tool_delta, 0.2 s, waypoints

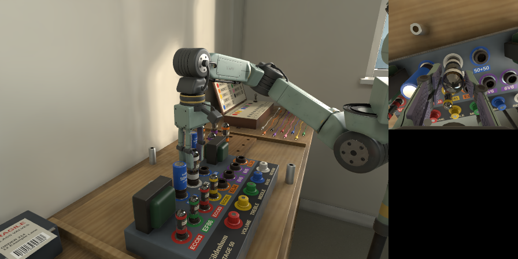R -5 282 596, 0 100 0, 68 0 73, 40. Base. Camera 432, 0 32 95, 100 1 0

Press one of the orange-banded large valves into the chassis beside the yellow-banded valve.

R500500496500500500507 B500500500
